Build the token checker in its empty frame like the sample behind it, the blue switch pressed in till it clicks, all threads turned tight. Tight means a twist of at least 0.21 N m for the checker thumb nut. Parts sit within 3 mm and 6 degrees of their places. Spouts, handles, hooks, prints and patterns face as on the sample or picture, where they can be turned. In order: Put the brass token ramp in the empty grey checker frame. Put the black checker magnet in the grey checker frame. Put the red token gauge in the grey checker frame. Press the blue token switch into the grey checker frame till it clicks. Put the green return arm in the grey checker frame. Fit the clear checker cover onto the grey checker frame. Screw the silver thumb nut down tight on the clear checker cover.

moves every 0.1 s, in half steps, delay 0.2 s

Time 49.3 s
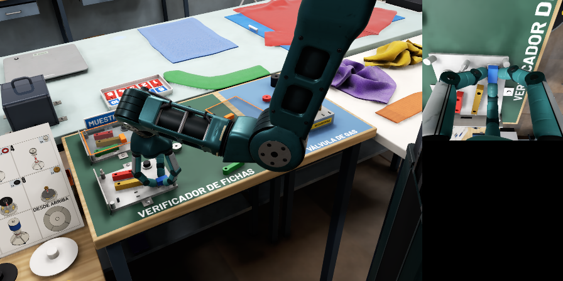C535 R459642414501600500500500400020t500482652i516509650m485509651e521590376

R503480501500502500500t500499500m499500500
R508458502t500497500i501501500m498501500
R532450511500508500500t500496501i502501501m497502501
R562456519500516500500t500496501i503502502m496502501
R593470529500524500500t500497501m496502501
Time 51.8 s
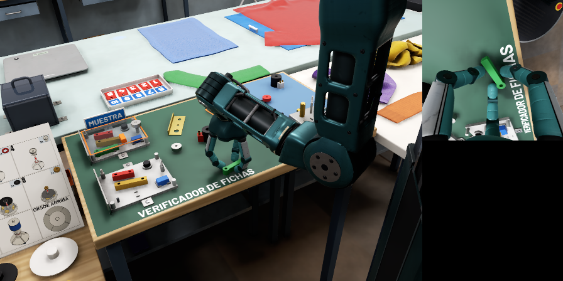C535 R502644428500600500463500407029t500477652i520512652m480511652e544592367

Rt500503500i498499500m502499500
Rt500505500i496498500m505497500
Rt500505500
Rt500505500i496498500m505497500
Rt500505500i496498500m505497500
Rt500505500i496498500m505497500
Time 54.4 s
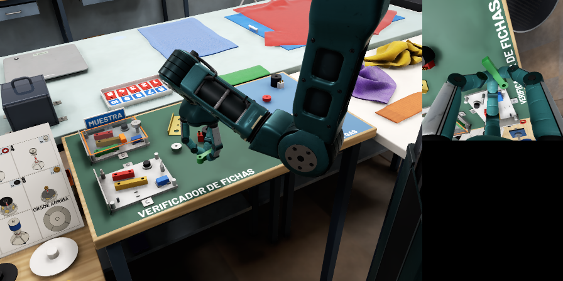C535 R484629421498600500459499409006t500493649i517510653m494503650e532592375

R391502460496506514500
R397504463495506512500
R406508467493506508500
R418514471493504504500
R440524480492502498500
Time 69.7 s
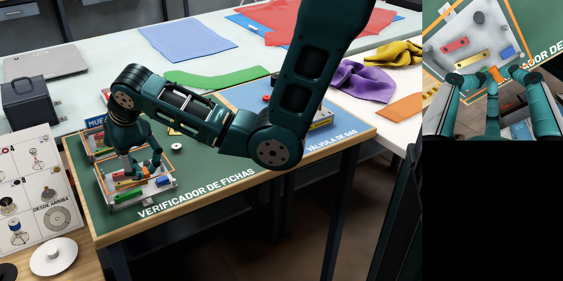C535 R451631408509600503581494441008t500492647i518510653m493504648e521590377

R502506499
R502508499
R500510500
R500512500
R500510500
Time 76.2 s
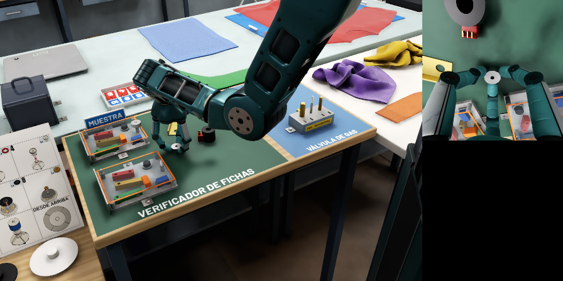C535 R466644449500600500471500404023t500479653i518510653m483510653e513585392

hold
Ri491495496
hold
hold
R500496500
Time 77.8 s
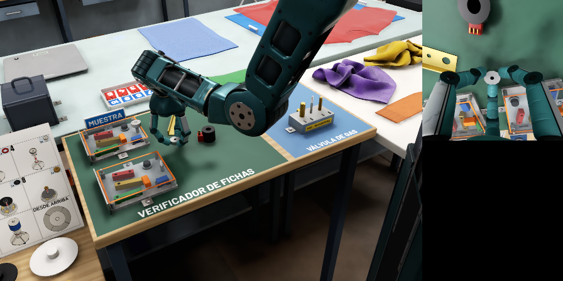C535 R465637449500600500477501403022t500480653i517510652m484509652e513582391

R436468433500448500500t500509496i491493495m508494496
R425484423499444498500t500510495i490493494m510493495
R423494420500442500500t500511495i488492494m511492495
R424500422498444501500i489492494m511492495
R429502426498448501500t500511495i488491494m512492494
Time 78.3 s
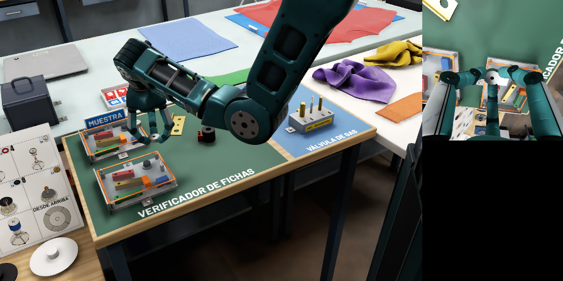C535 R453627435501600501517501402022t500480652i517510652m484509652e512583386

R437500435498454501500i488491494m512492494
R443500443500458500500i488491494m512492494
R453500451500466500500i488491494m512492494
R462500459499472503500i488491494m511492494
R480500477499484503500i488491494m511492494
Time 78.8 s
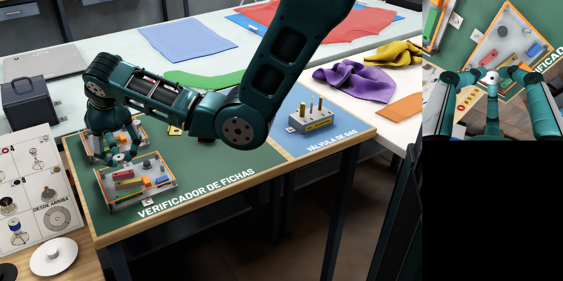C535 R436627416501600501559500419021t500480652i516509652m484509652e507582381

R492498493i488491494m511492494
Ri488491493m511492494
Ri488491493m511492494
Ri488491493m511492494
Ri489491494m511492494
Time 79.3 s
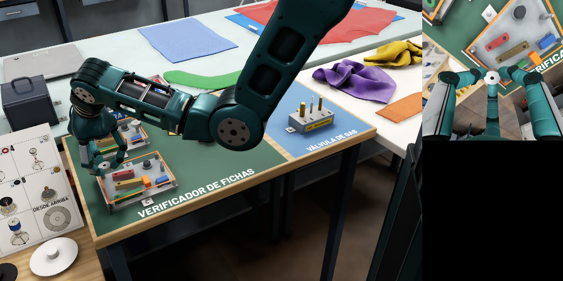C535 R431627411500600501569501427021t500480652i516509652m484509652e505581380

Ri489491494m511492494 B496500495
R502500499i489491494m511492494 B484500481
Ri489491493m511491494 B469501462
R510496501i489491493m511491494 B459502448
Ri489491494m511491494 B457502446
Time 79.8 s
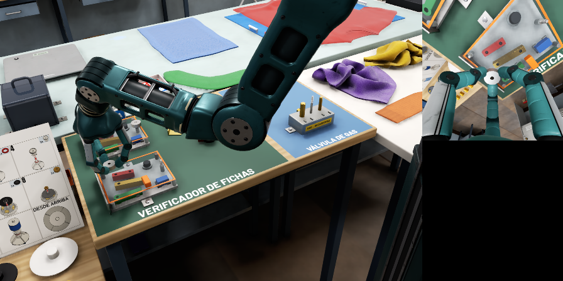C535 R435628414501600501566500425021t500480652i516509652m484509652e508581380

Ri489491494m511491494 B464501457
Ri489491494m511491494 B479501475
R486506499i489490494m511491494
R482508501i489490494m511491494
Ri489490494m511491494
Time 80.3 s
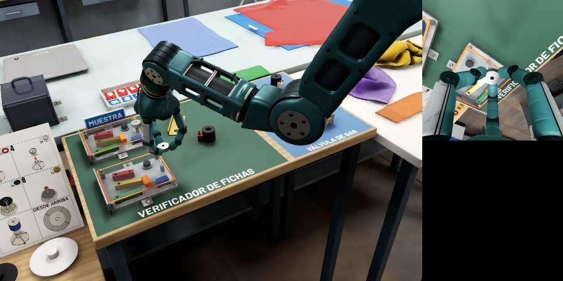C535 R462626425499600501554501416021t500480652i516509652m484509652e528581382

Ri489490494m511491494
Ri489490494m511491494
Ri489490494m511491494
Ri489490494m511491494
Ri489490494m511491494
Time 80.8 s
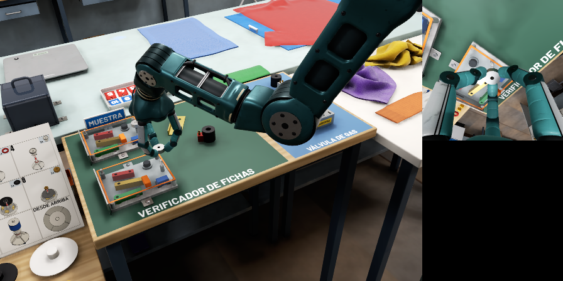C535 R460627426500600501555501416021t500480652i516509652m484509652e528581382

Ri489490494m511491494
Ri489490494m511491494
R503500501500496500500i489490494m511491494
R503508501501482502500i489490494m511491494
R498518501499470503500i489490494m511491494
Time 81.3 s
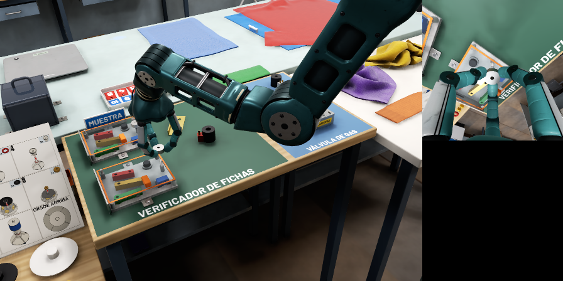C535 R459627426500600501555501416021t500480652i516509652m484509652e528581382

R498526501498470501500i489490494m511491494
R498524501498480501500i489490494m511491494
R500514500501490502500t500512495i489490493m511491494
Ri489490493m511491494
Ri489490493m511491494
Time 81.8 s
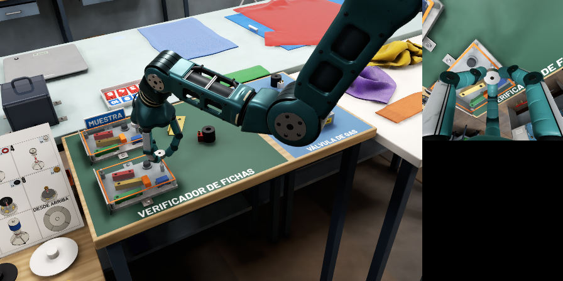C535 R459632426499600500570501429021t500480652i516509652m484509652e530582382

Rt500511495i489490494m511491494
Ri490490494m510491494
R498504501497500499500i490490494m510491494
R501506502496500500500t500512495i490490494m510491494
R501506502i490490494m510491494
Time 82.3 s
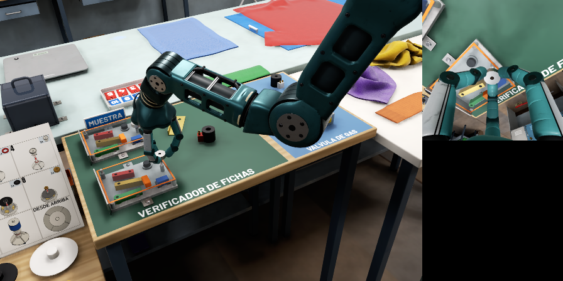C535 R459632426498600501571502429021t500480652i516509652m484509652e531582382

R500508500i490490494m510491494
R500510500i490490494m510491494
R500512500i490490494m510491494
R500512500i490490494m510491494
R500510500i490490494m510491494
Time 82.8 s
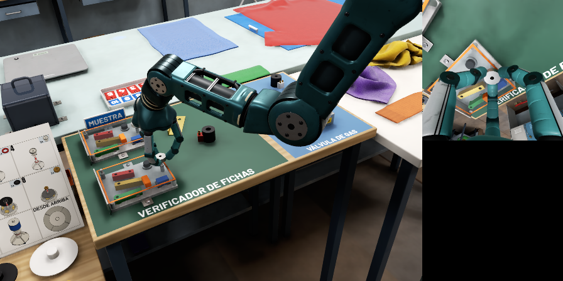C535 R459634426498600499571500430021t500480652i516509652m484509652e531582383

R500510500i490490494m510491494
R500508500i490490494m510490494
R500500500i490490494m510490494
Ri490490494m510490494
Ri490490494m510490494
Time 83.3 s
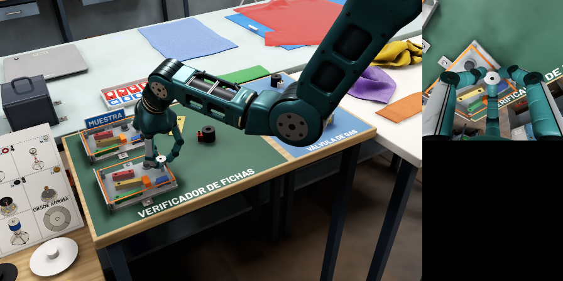C535 R459636426498600499571501429021t500481652i516509652m484509652e531582383

Ri490490494m510490494
Ri490490494m510490494
R500500500i490490494m510490494
R500500500500504500500i490490494m510490494
R500500500502524499500i490490494m510490494
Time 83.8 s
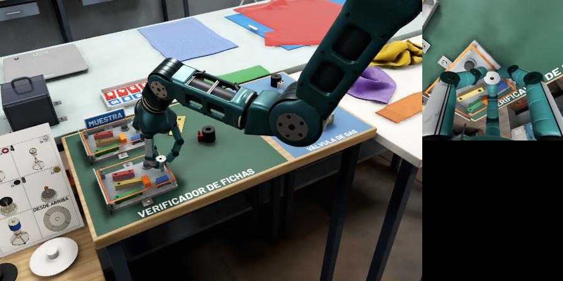C535 R459636426498600499571501429021t500481652i516509652m484509652e531582383

R500500500501552497500i490490494m510490494
R500502500501582497500i490490494m510490494
R500502500500604500500i490490494m510490494
R500502500501616502500i490490494m510490494
R500502500500618504500i490490494m510490494
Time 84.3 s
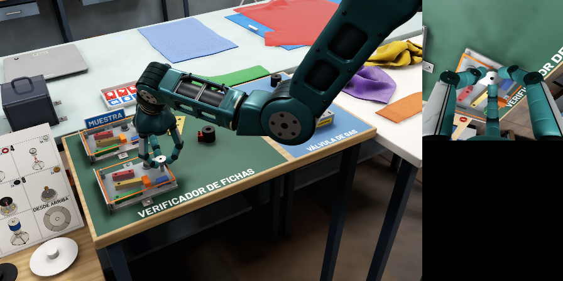C535 R459636426499600500535500406021t500481652i516509652m484509652e527581382

R500500500500618504500i490490494m510490494
R501500502499616505500i490490494m510490494
R501502502496616505500i491490494m510490494
R501502502496616505500i490490494m510490494
R502502499496618505500t500511494i490490494m510490494
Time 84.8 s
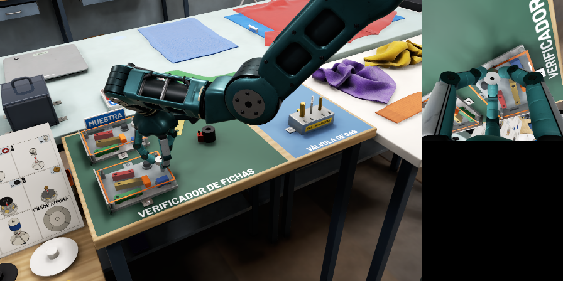C535 R459636426496600502437499422021t500481652i516509652m484509652e513572385

R503502501496618505500i490490495m510490494
R501500502493618504500i491490495m510490494
R503500501493616504500t500511495i490490494m510490493
R502500499493616504500i490490494m510490494
R502502499493618504500i490490494m510490494
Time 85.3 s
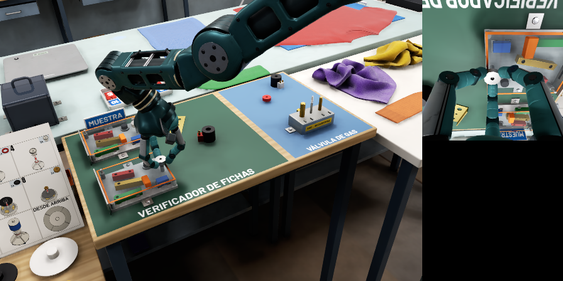C535 R459636426495600503401494515021t500481651i517510652m484509652e501557397

R502502499493618504500i490490494m510490494
R502500499493616504500i490490494m510490494
R502502499493616504500i490490494m510490494
R500502500493616504500i490489494m510490494
R500500500495618503500i490489494m510490494
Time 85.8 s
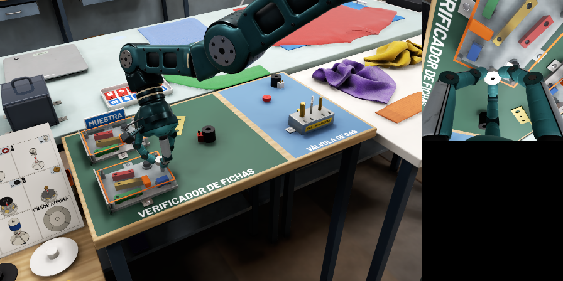C535 R459636426496600503463496593021t500481651i517510652m484509652e506558404

R500502500495618503500i490489493m510490494
R500502500497618502500i490489493m510490494
R500500500496618500500i490489493m510490494
R500500500496618500500i490489494m510490494
R500502500497618499500i490489494m509490494
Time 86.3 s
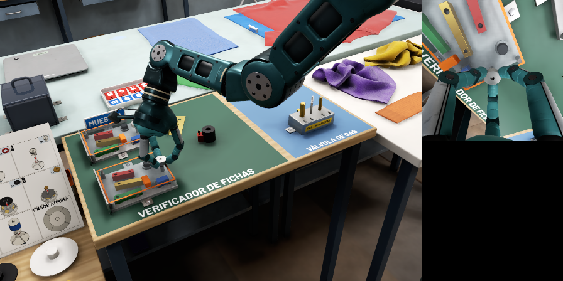C535 R459636426498600502561500579021t500481652i517510652m484509652e521572398

R500500500500618500500i490489494m509490494
R500500500502612499500t500508497i493492496m507493496
R500500500503592501500t500502499i498498499m502498499
R498500501503562501500t500499500i501500500m499500500
R498500501503510501500t500499500i501501500m499501500
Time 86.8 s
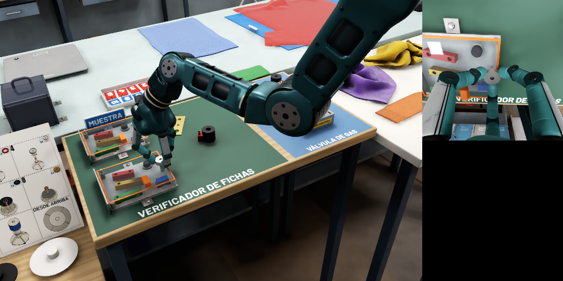C535 R459636426500600499600499490022t500480652i517510652m484509652e530581388

R500500500503462501500t500498500i501501500m498501500
R501502502503420501500t500498500i502501500m498501500
R501502502504396502500t500497500i503502500m497502500
R499500503504384502500t500497499
R498498501504382502500t500499500m497502500
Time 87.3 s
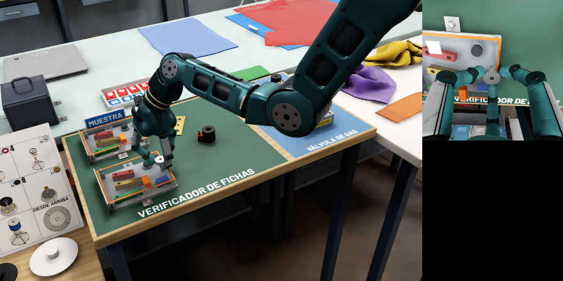C535 R460637426500600501598500521029t500476652i520511652m481511652e530580389

R498498501504382502500
R498498501504382502500t500500501i501501500
R498498501505382501500t500499500
R498498501506382499500t500499500
R500500500506382499500
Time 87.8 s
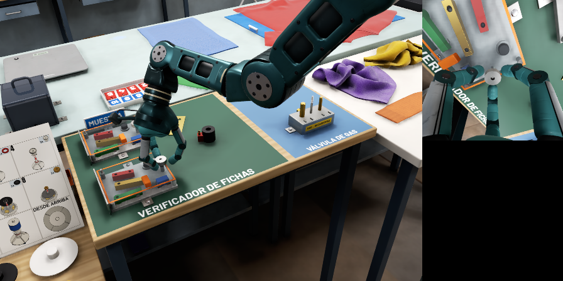C535 R459637426496600502540499592034t500475652i522513652m478513652e521573398

R499500498506382499500m499500500
R499500498507384496500
R499498498507384496500
R499498498507382496500
R501500497506382494500
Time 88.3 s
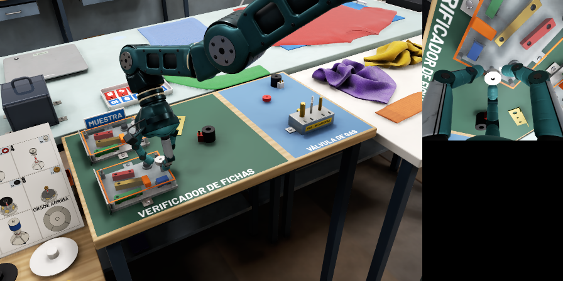C535 R459637426494600504441494580035t500474652i522513652m478513652e505558404

R499500498506382494500
R500500500507382496500
R500500500507384496500
R502500499507384496500
R502500499506382494500
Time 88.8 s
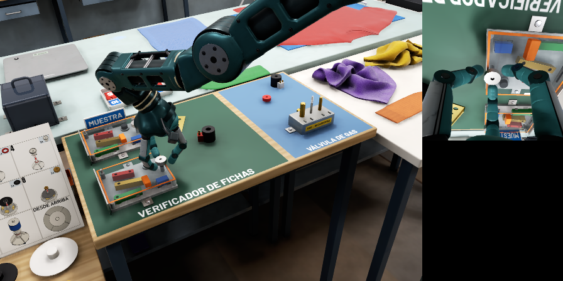C535 R459637426494600503401495488035t500474652i522513652m477513652e501558396

R502502499503382494500
R502500499503384494500
R502500499503382494500
R502500499501382495500
R500500500500382496500t500503500i497498500m502499500
